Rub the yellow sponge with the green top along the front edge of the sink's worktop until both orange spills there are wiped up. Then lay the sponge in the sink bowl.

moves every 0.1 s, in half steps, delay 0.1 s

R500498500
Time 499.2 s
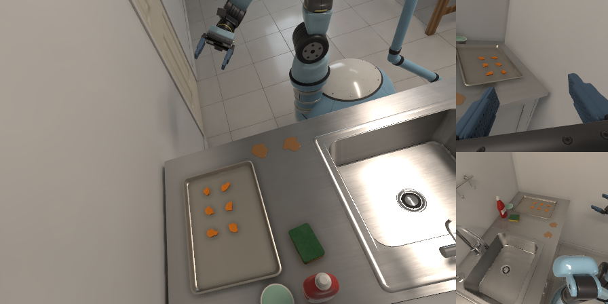C553 R449636445458518411415458532094e557551500

R507500486501498498500
R517502463504494498500
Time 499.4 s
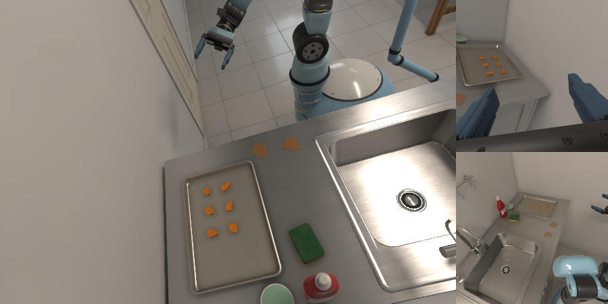C553 R449636444458518411415458532094e557551500

R527504437508490496500
R534508415510488492500
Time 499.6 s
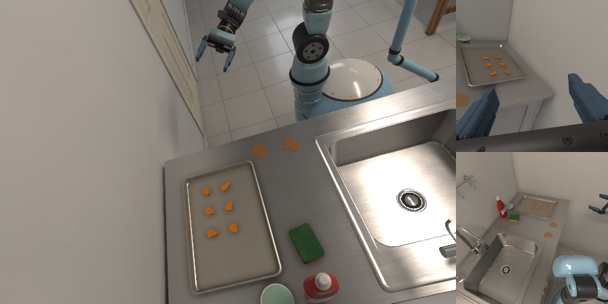C553 R451636439461520410413459529094e558551500

R542510403511486490500
R544510400512484489500
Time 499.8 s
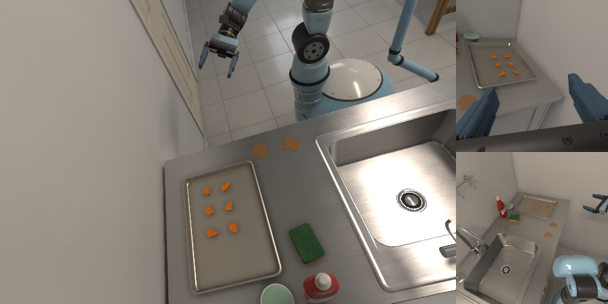C553 R455638429466525409411461523094e559551500

R544510397512484489500
R544510397512482489500
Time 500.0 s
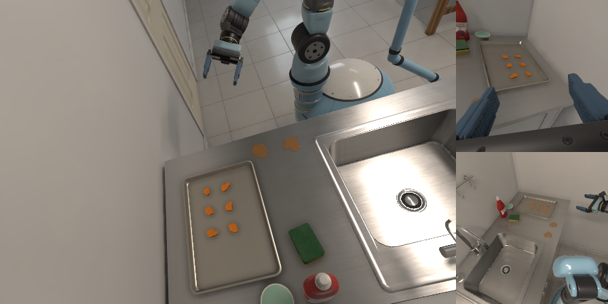C553 R460639418472531409408464516094e559551500

R545510398512482489500
R545510398514482490500
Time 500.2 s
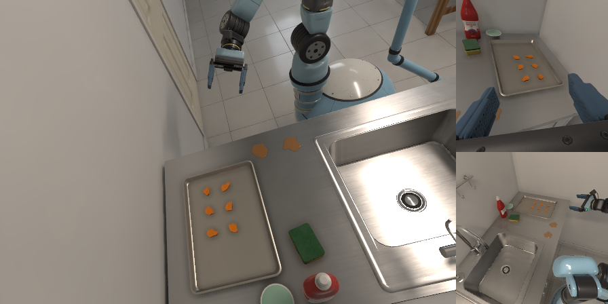C553 R464640407480536409406467508094e556551499

R545510398515480488500
R544510400515480488500
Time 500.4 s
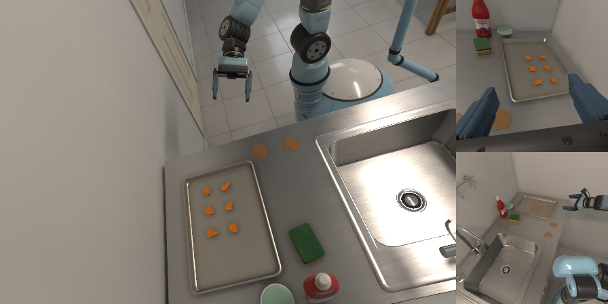C553 R469642396487541410404471500094e552551498

R546512401516478487500
R547510399516478487500
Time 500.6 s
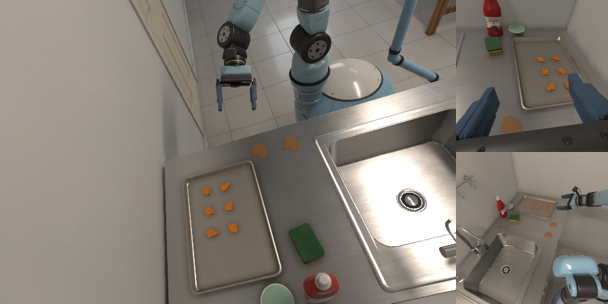C553 R474643385496547412403475491094e547551496

R544510400517476485500
R548510402517474485500
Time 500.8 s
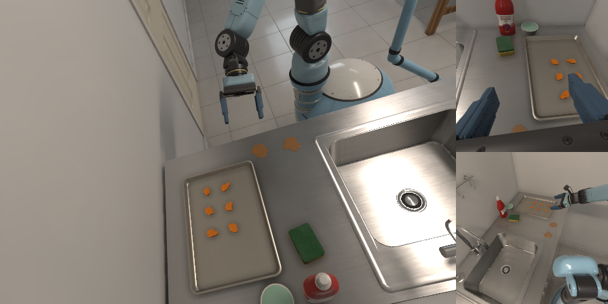C553 R478644374506552415403481482094e540551493

R544510404516480487500
R542508403515486491500
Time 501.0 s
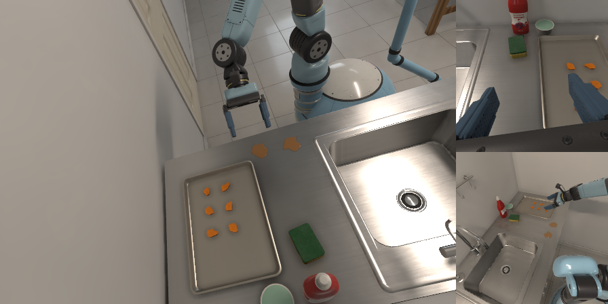C553 R483646364517557420405488472094e531552488

R540508402515492495500
R539510401516496498500
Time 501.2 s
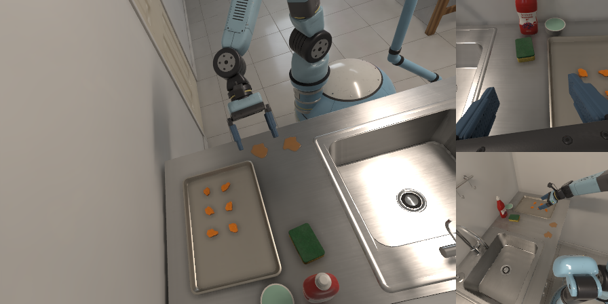C553 R487647353522561424406493467094e524554483

R540512402514498500500
R539518401512500500500
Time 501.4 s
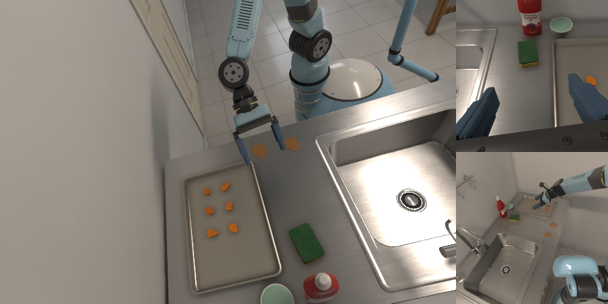C553 R492649343523565428406495466094e518557476

R539524401509500501500
R536534404509500501500
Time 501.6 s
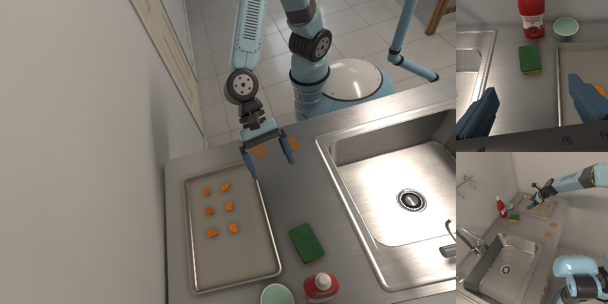C553 R496651332523568431406497465094e515559468

R538544410509500501500
R535552413509500501500
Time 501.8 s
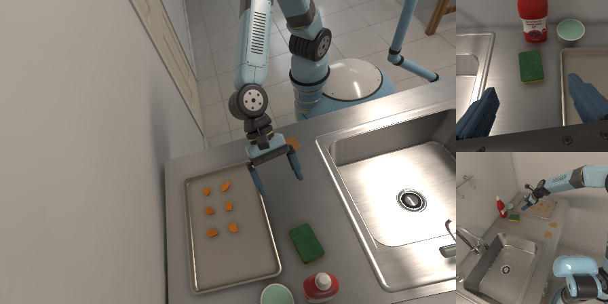C553 R499655322523571433406498465094e512563459

R530556424509500501500
R526556435507500500500
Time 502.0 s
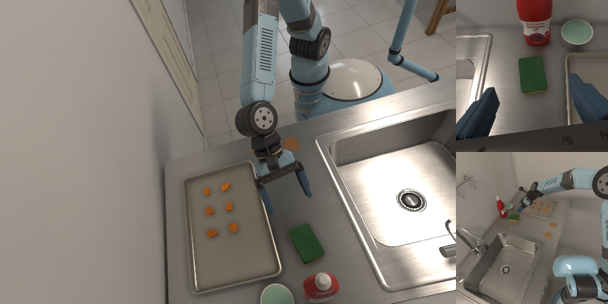C553 R503662312523573436406499465094e512567449

R521548449504500501500
R515540462504500501500
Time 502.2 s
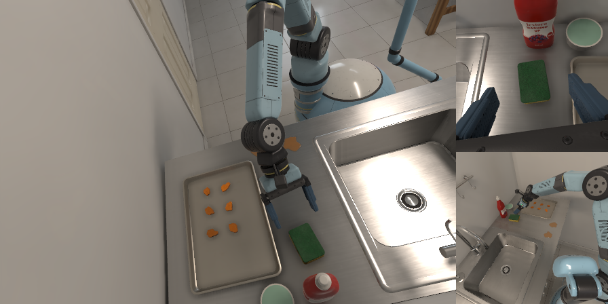C553 R505668306524575438407500464094e511572441

R510524478
hold
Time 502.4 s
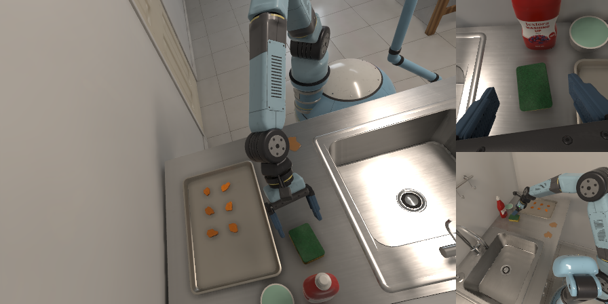C553 R507672302524576439407500464094e512575436

hold
hold
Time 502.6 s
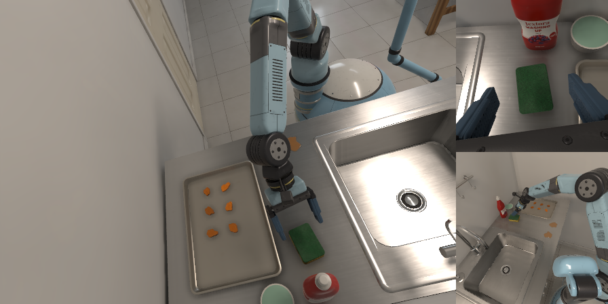C553 R507672302523576439407500464094e511576434

hold
hold
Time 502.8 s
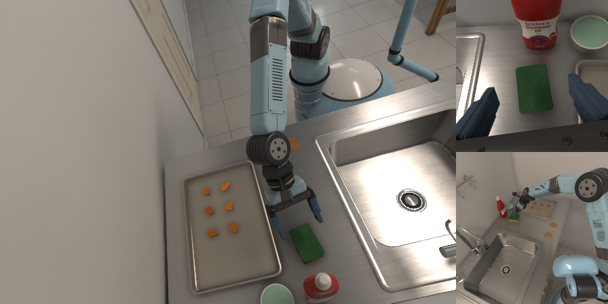C553 R507672302523576439407500464094e511576434

hold
R500494500
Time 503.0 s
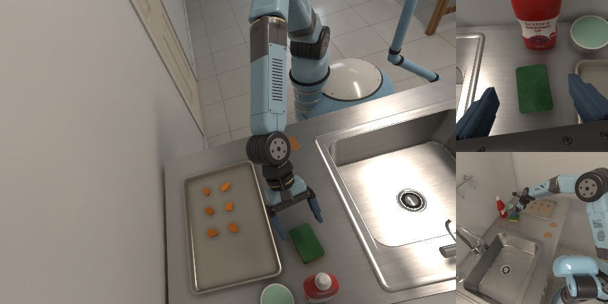C553 R507672302523576439407500464094e511576434

hold
R502496501
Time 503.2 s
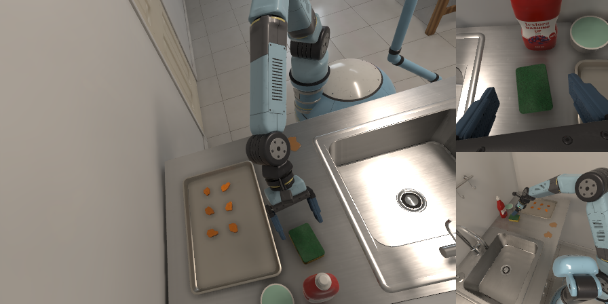C553 R507672302523576439407500464094e511576434

hold
hold
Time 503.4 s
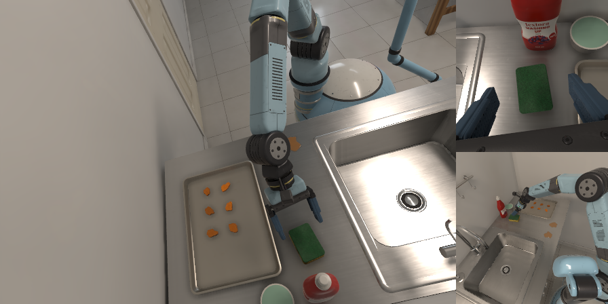C553 R507672302523576439407500464094e512576434

R504520493
R509546487500502500500
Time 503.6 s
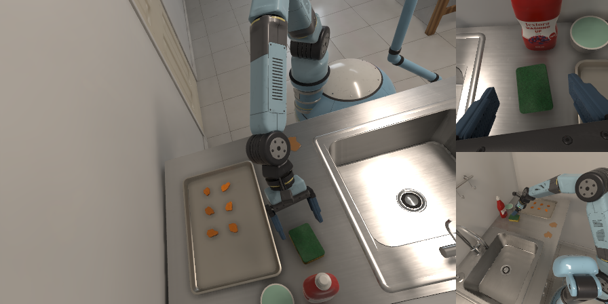C553 R507672302523576439407500464094e512576434

R514564483
R514566483
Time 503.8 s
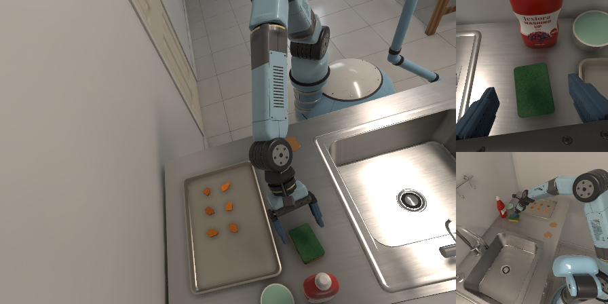C553 R508679300523576439406500465094e511578432

R513564480
R512556482500500500460
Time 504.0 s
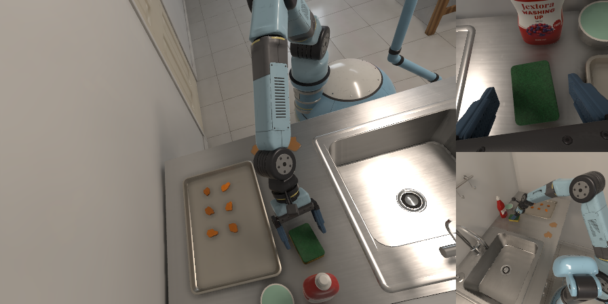C553 R509686298523576439406500465094e509581428

R509542482500500500460
R506530487500502500460
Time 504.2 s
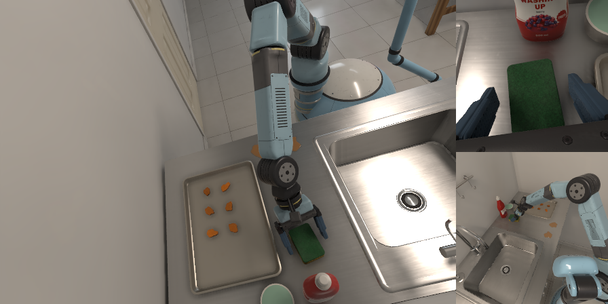C553 R510692296523576439406500465090e507585424

R504516493499502502460
R503504499499500502460
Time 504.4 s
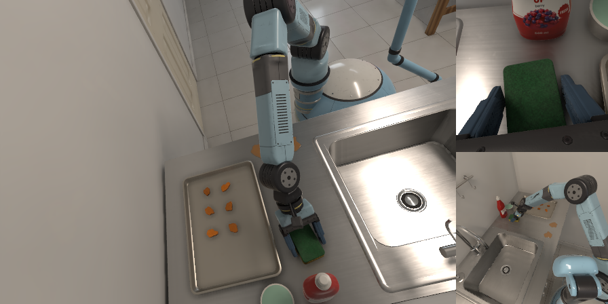C553 R511695295522576439406500466072e507587422

R500498500500500500460
R500498500500500500490
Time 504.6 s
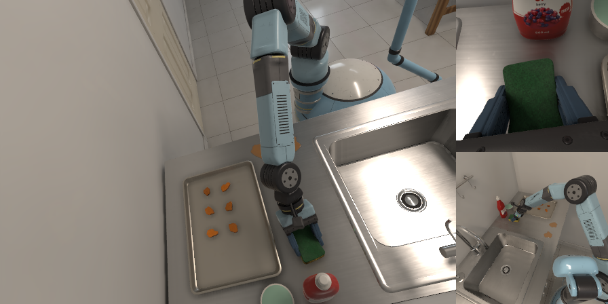C553 R511695295522576439406500466055e507587422

R502498501500500500490
R502500501500500500490
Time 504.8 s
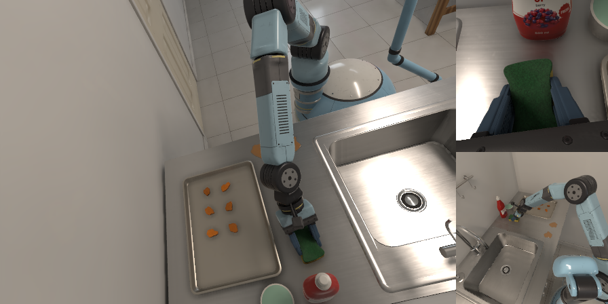C553 R511695295522576439406500466051e507587422

R500500500500500500490
R500500500500500500490
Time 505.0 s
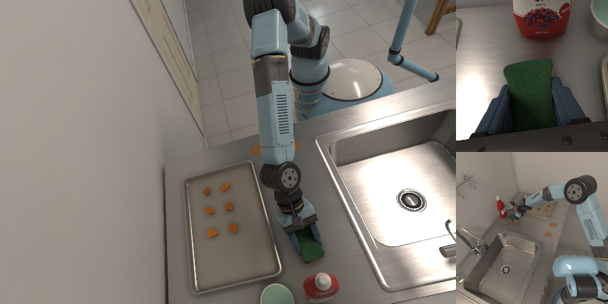C553 R511695295522576439406500466046e507587422

R500498500500500500490
R503500499502500501490
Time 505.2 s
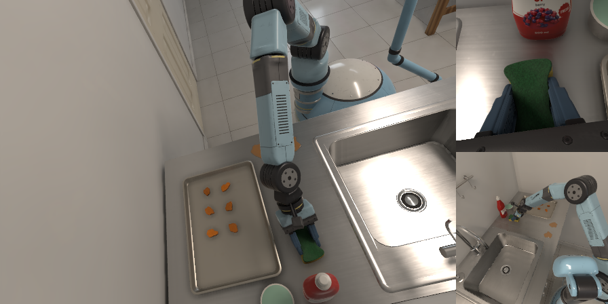C553 R511695295522576439406500466043e506587422

R503500499502500501490
R502500501500500500490
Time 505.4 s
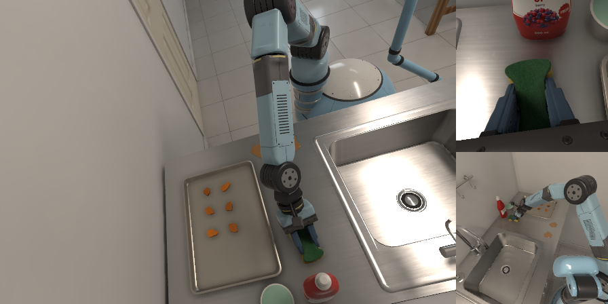C553 R511695294522576439406500466036e507587422

R500500500500500500490
hold
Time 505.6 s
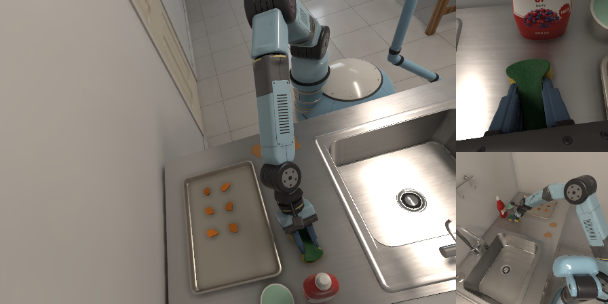C553 R511695295522576439406500466029e507587422

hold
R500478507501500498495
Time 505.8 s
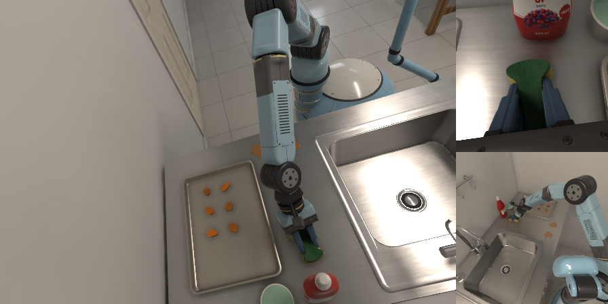C553 R511695294522576439406499466029e507587422

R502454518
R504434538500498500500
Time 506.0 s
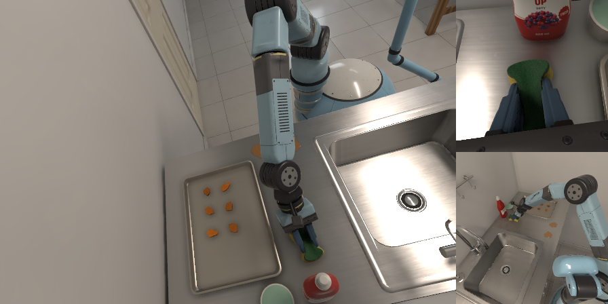C553 R511692295522576439406500466028e508586422

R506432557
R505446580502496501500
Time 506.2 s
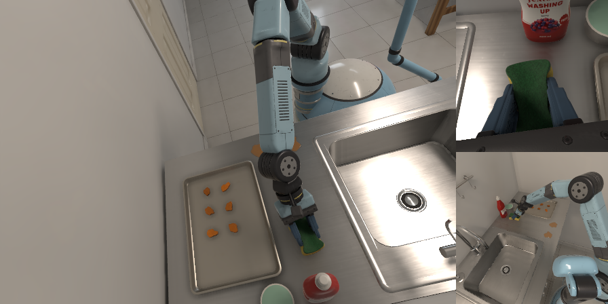C553 R511685300523576439406500465045e509582427

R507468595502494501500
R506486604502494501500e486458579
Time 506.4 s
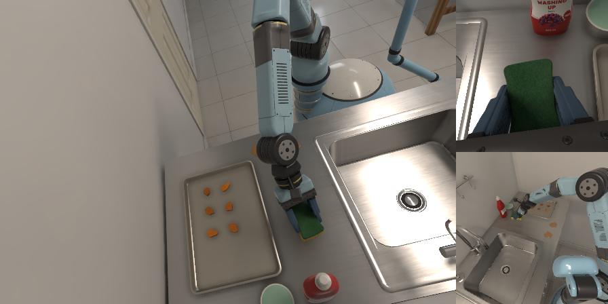C553 R512680309523576440407500464057e511576435

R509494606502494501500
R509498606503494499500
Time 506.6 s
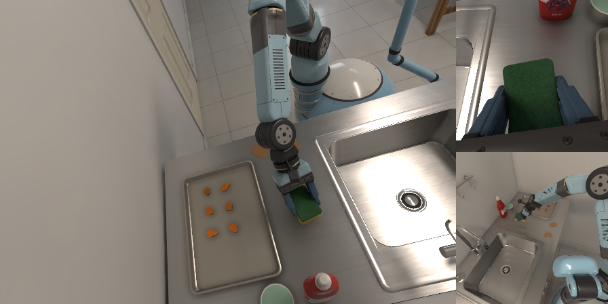C553 R513679320524577440407499462062e510571443

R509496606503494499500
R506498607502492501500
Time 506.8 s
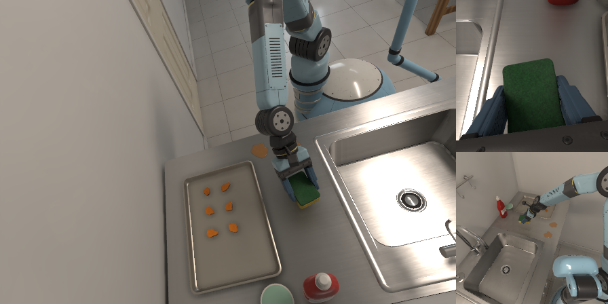C553 R514679332525577441408500460064e509567452

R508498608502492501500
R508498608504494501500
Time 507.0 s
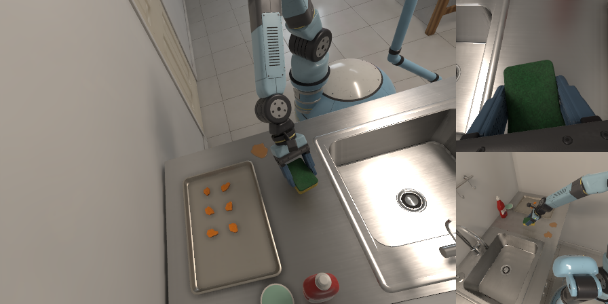C553 R514679343526577442409499458059e509564460

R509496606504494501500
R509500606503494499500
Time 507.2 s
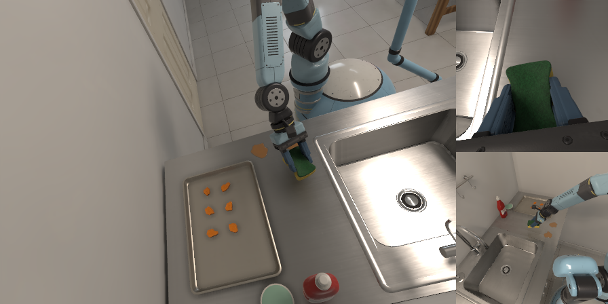C553 R515679355527578444410500456042e512560468

R507506605502494501500
R506510597502494501500
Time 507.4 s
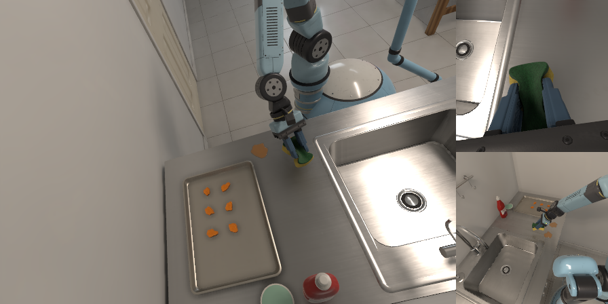C553 R516680366528578445411500454028e516557475

R506516585503494499500
R506518568503496499500
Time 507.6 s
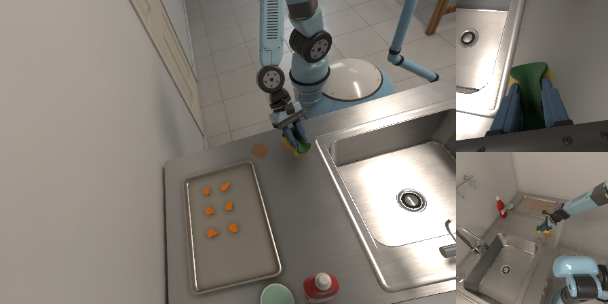C553 R517681376529579445412499452028e521555481

R505516551502496501500
R503508528
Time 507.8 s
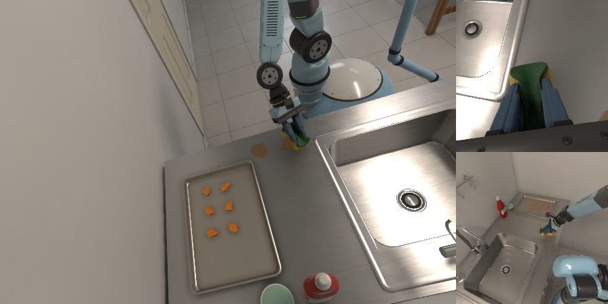C553 R517683383530579446413500451028e524554484

hold
hold
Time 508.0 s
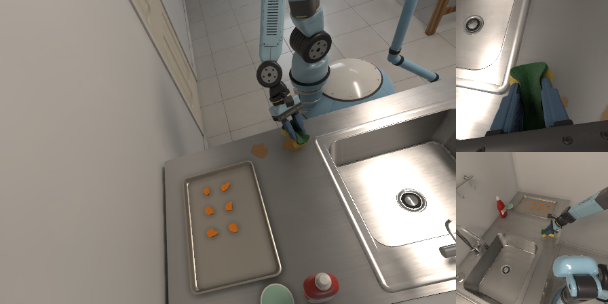C553 R518684385530579447413499450028e526554485

R500498500
hold
